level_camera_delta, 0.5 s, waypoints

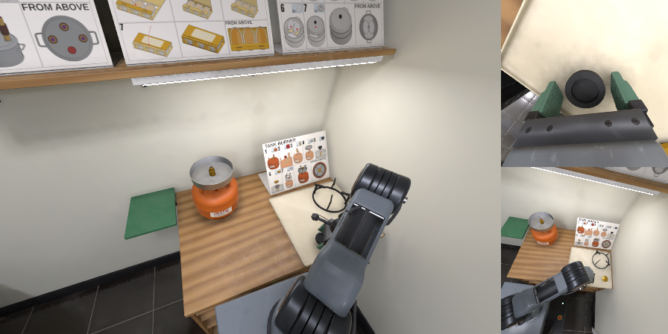R 331 811 425, -32 94 11, 32 0 95, 80. Base. Camera 842, 0 66 75, 100 0 0

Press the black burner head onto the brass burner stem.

R499502500500500500466 B500500500
